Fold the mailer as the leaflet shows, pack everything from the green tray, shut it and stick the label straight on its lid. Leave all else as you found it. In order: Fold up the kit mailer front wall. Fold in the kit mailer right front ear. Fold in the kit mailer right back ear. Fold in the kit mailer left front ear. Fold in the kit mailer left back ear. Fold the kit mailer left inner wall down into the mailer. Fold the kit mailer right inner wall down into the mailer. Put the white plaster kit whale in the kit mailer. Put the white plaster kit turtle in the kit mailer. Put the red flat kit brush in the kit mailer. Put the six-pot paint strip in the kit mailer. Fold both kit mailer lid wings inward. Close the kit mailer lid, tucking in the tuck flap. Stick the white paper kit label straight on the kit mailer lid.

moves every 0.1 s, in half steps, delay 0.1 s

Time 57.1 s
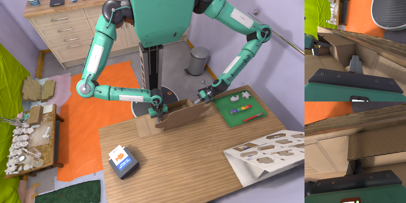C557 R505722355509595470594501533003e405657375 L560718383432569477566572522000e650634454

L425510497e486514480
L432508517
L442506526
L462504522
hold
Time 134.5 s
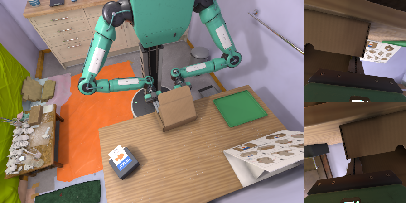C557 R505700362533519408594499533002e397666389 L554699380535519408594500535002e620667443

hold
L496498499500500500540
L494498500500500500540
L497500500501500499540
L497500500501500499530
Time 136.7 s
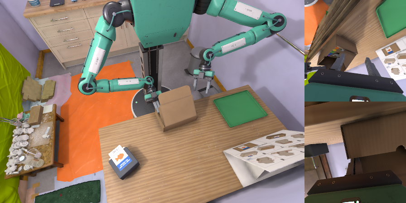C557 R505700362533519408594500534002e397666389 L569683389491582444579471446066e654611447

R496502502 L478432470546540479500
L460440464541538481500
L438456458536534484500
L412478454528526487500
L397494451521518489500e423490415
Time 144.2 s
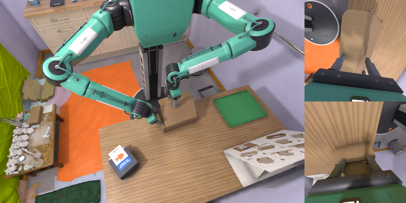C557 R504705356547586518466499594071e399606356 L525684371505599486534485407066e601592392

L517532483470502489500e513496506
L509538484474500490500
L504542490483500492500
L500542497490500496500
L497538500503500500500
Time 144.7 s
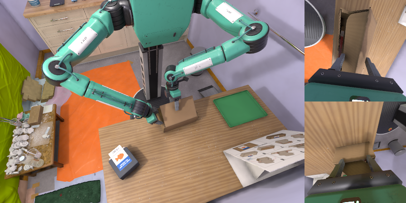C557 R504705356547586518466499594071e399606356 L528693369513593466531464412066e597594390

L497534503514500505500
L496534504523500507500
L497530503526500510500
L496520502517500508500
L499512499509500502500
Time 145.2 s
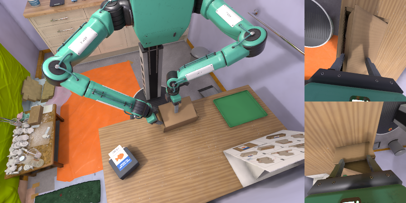C557 R504705356547586518466499594071e399606356 L527699370507598479533478408067e599600391

hold
hold
hold
L494506513509500502517
L489506528517500505500
L485508532519500506500e533500514
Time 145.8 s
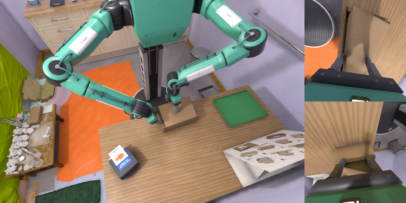C557 R504705356547586518466499594071e399606356 L527700371507598483533482407077e599601391

L485512535519500506500
L484516536519502506500
L485518532516502506500
L488518522510500504500
L493516510
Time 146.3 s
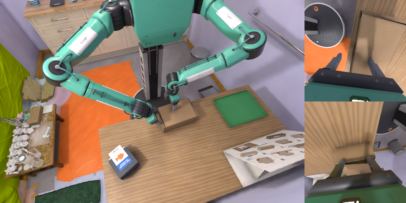C557 R504705356547586518466499594072e399606356 L524702379501600497533497406084e600604392

L496516504
L497516503
hold
L497506500503500500500
hold
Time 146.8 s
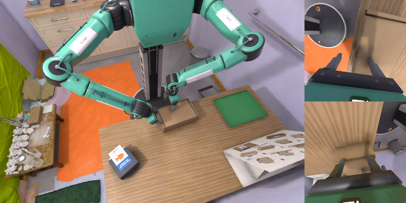C557 R504705356547586518466499594072e399606356 L524705381501600499533498406084e600606392

hold
R481490494495500503460 L497476500501500501482
R465460488490500502460 L500448500e545454516
R441446479476500497460e450466525 L514442496500500506500
R412458472463498496477 L531454495498500509500
R396472466453498496500 L548470489495500514500
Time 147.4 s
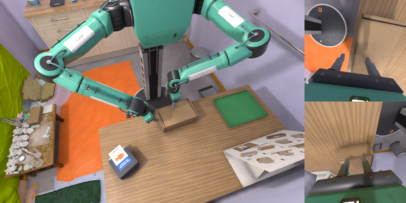C557 R497698354547588511466506594031e390601360 L525697380499600499533500406066e603599393

R392480462449498494500 L560484484495500517500
R390484461447496493500 L568490481495500517500
R389484459449496494500 L568490481492500517500
R391486456449498494500 L567488482492500517500
R397490453450498493500 L564488482492500517500e593496588
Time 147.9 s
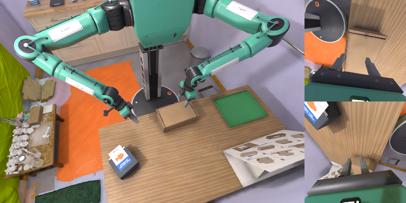C557 R469692344552581472465550580026e362601386 L542690376483598494533500406066e626597407

R414498458460498497500 L553492486495500514500
R434502463470498497500 L540494488496500510500
R445506462474498499500 L535496488496500510500
R449512467477498498500 L532496491498500509500
R452514473480500498500 L528496493498500509500
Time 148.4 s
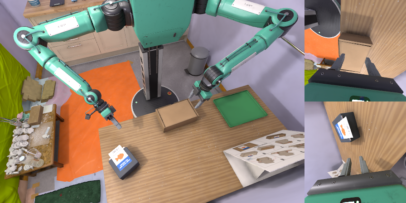C557 R448690333556564447467575557026e352603404 L556687372470595489533500406066e640596422

R455514478482502500500 L524496494496500507500
R453514477482502500500 L524496494497500506500
R452512476481500497500 L522496493497500506500
R456512474483500495500 L519498493497500506500
R466516472484500497500 L510500498
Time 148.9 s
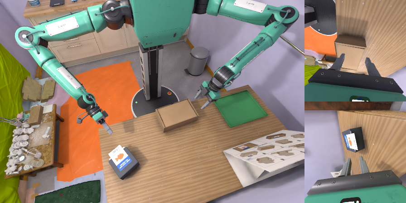C557 R438691325556554437467584543026e351604407 L564686370464592487533499406066e646598430

R476518473490500496500
R482514484 L496502502500500500500
R483508492
hold
hold
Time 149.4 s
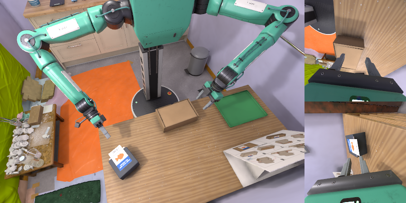C557 R436692320557548434468588536026e352607405 L566686369462591486533500406066e647598432

hold
hold
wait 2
R490520481487500491500 L496502502
R498534469475498480500
R504540466473498473500
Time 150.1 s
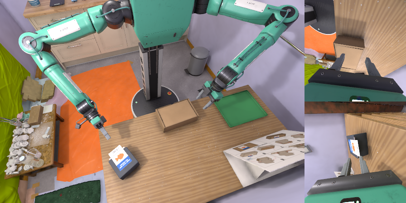C557 R436695318560541431472591531026e352609404 L566686369462591486533499406066e647598432

R508540461470498471500e535578467
R512540460469498472500
R519532464481500483500
R525518466491502492500
R523508472
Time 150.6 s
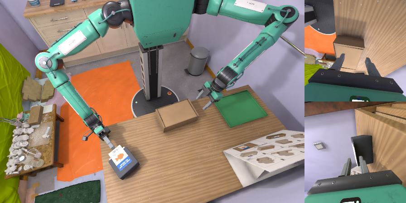C557 R441703308567512427492599509026e362628395 L566686369462591486533500406066e647598432

R516506479500500500500
R505504488
hold
hold
R496502499
R496502499500500500474
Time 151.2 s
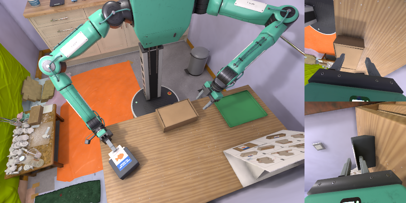C557 R444704305567511427492599508026e365631393 L566686369462591486533500406066e647598432

hold
hold
hold
hold
hold
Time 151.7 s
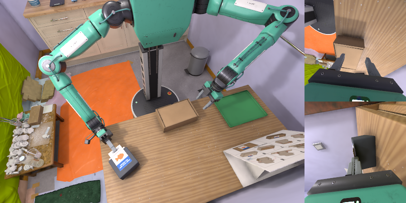C557 R444703305567511427493599508000e365631393 L566686369462591486533500406066e647598432

R497500500 L496502502500500500460
R496492499 L496502502500500500460
R492470503 L496500502500500500460
R487450512 L496500502500500500461
R484440521499502499500
R492442530499504499500
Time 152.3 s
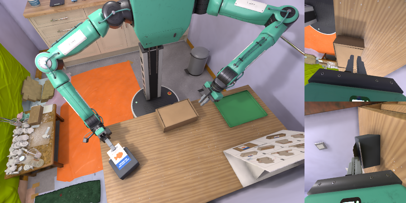C557 R443697306567512427492599509000e362626395 L566686369462591486533500406000e647598432

R523462550500510500500
R555486568500514500500
R575498578499518499500
R581502580499520499500e523546486
R580504582500522500500e533558478
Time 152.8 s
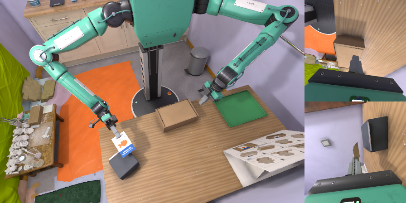C557 R453688321558511420494599509000e357623400 L566686369462591486533500406000e647598432

R580502582500522500500
R580504582500520500500
R581504580499520501500
R579504573497518500500e584612481
R579504565499514499500e591608485
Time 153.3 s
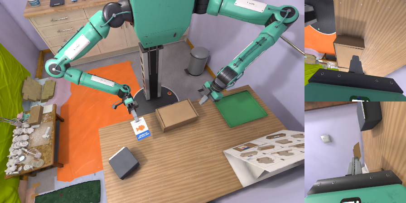C557 R476688343541512410495599510000e367642397 L566686369462591486533500406000e647598432

R580508555500508500500e594602490
R576510547500504500500e597594493
R576512541499502499500e599586494
R576512538e600578499
R576512538e602572503
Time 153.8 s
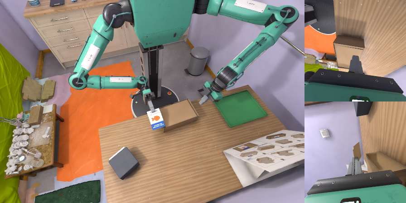C557 R498690358534511407495599510000e387664396 L566686369462591486533500406000e647598431

R574512537e604566504
R573512536e604560507
R571512534e603554511
R557512529e591544512
R541510520e574532507
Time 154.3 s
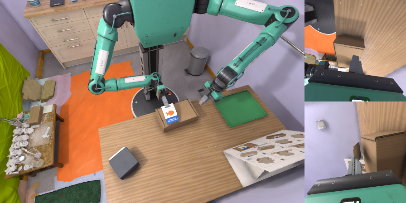C557 R519692368534511406495599510000e407678398 L566686369462591486533500406000e647598431

R520508510
hold
R494502500
hold
hold
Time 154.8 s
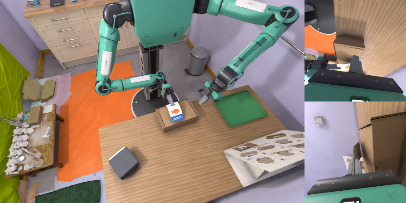C557 R525694370534511407496599510000e413681399 L566686369462591486533500406000e647598431

hold
R496514499 L469510486499500516500
R494524497503500500500 L442520472499502531500e505552512
R493524502506500503500 L433526467498502536500e499562507
R495520506507500504500 L433524467498502536500
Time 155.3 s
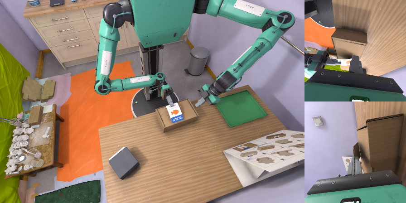C557 R525696370534512407495599511000e413681400 L558688365448585486532504405000e646603430

R493518510509498502500 L434526468498502536500
R495514512509498502500 L436526470498500533500
R496508507506500503500 L442528475497500527500
L448532480497500519500
L455536484499500510500e486550506
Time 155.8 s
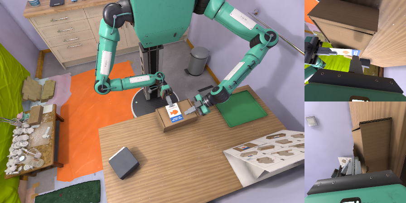C557 R524700372534520408492598518000e412681401 L542695357426566486528512405000e639623426

R496502502 L463538488e487534502
L477536496
L492532500
L499522504
hold
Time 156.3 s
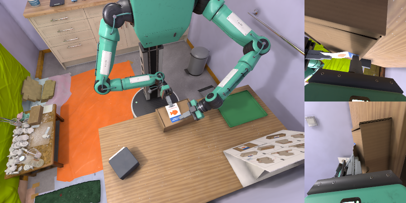C557 R524700372534520408492598518000e412681401 L536702354424563485528512405000e633631423

hold
hold
R497502500
hold
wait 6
R497502500500500500514
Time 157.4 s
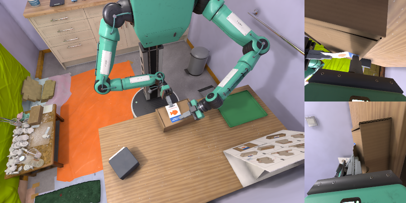C557 R524700372534519408492598518000e412681401 L536702354423562485528512405000e633632424

hold
hold
hold
R496500504
R490494523
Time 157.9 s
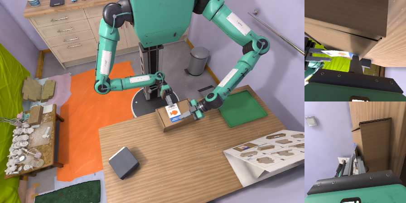C557 R524700372534519408492598518014e412681401 L536702354423562485528512405000e633632424

R482490535507500501500
R481490518525500509500 L497520506
R488494489540502515500
R498498463548502516500e544498469
R507500447549500517500
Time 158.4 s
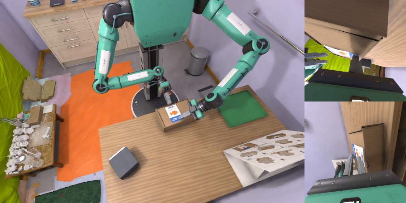C557 R521697375531541414485591539014e410681402 L536702354423562485528512405000e633632424

R516504431543500515500
R523510426535500509500
R520516432526500507500
R515522447519500506500
R508530470510500504500
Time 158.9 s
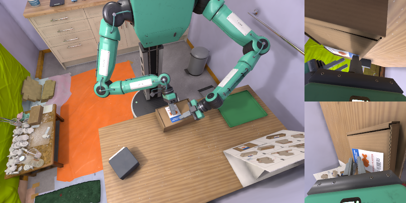C557 R527699357524570433476572566014e417677391 L536702354423562485528512405000e633632424

R501532487
R497522497
hold
R497516497
hold
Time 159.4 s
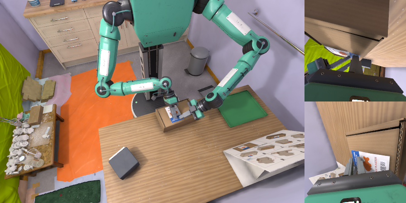C557 R528702354524571434475570567012e419677390 L536702354423562485528512405000e633632424

hold
R496512504
R491510513
R486510528
R482510541
R481512548
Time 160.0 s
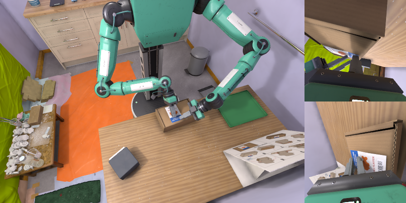C557 R527702357524571434475570567012e418677391 L537702354423562485528512405000e633632424

R481512548
R481510545e522514509
R480512544
R481512542
R481510539
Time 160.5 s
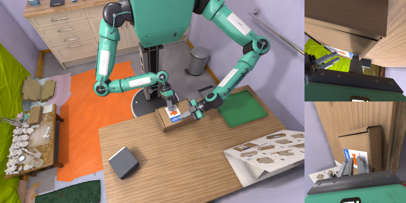C557 R523702368524571434475570567012e415679395 L536702354423562485528512405000e634632424

R486510528
hold
hold
R493506505504500501513 L500516506501500496526
R485486508 L509494508
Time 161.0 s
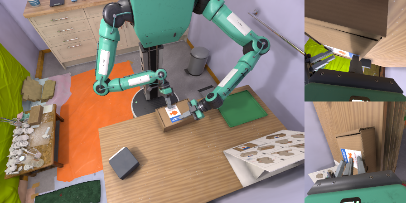C557 R521702372524571434475570567013e414680397 L536702354423562485528512405000e634632424

R474470511507500501500 L521468513503500494500
R459460498512498495500 L532450524501500490500
R445462483521496492500 L547448534499498486500e558436549
R435468474526494491500 L556458542498498485500e558434558
R433470470531492490500 L561464546498498482500e559444572
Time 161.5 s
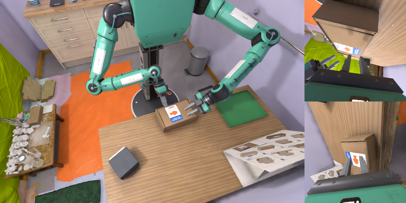C557 R512693370528578444476562575026e405675395 L546692360429568484530509405026e641622428

R433472467531492490500 L562466548499498480500e555448576
R433472467531492490500 L564466549499498480500
R433472470531492490500 L564466549499498480500
R436474472528494490500 L558470546498498482500
R459484482519496493500 L534482528499498489500
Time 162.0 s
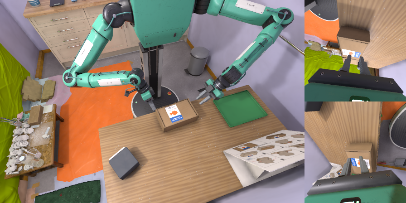C557 R495684361538588470474541588026e382656393 L565682373442579481533501406026e652605442

L508496509
hold
hold
hold
R495502503
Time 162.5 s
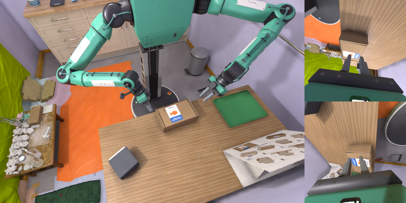C557 R492683359540588476474536590026e376650393 L568681375445581480534500406026e655603447

L495500503
L495500503
hold
hold
L496502502
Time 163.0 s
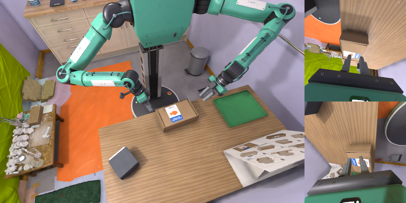C557 R492682360540588476474536590026e376650393 L568680375445581480534500406026e655603447

hold
hold
hold
hold
hold
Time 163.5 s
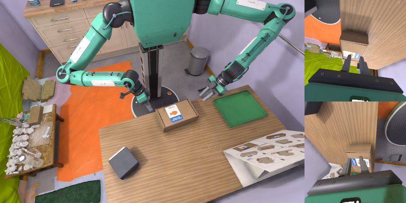C557 R492682360540588476474536590026e376650393 L568680375445581480534500406026e655603447

done
